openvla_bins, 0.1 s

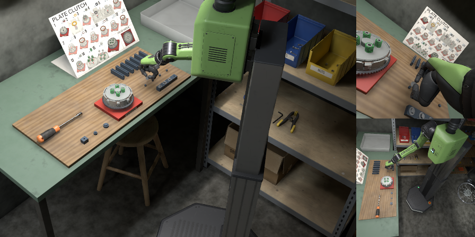R -135 -183 2200, -7 70 71, -76 -50 42, 0, tips 17 36 106, 19 56 108, 6 45 63, -10 43 56. Base. Camera 2317, 4 -73 -69

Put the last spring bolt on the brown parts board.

142 123 139 127 134 132 0 128 128 128 128 128 128 128 128 128 128 128 128 128 128 128
